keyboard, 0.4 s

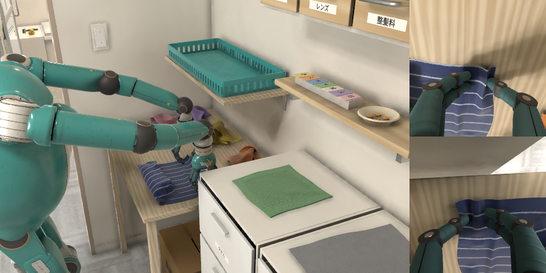R -20 852 1336, 2 100 1, -92 2 -39, 27, tips 0 -24 144, 12 20 145, -12 20 145. L -97 852 1557, 0 100 0, 92 0 40, 28, tips 0 25 144, 12 -20 145, -12 -20 145. Base. Camera 868, -1 43 90, 100 3 0

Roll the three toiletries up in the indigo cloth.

R> x8 thumb 0 -4 3 index 0 0 2 middle 0 0 2 L> s1 x10 thumb 0 3 2 index 0 -1 2 middle 0 0 2
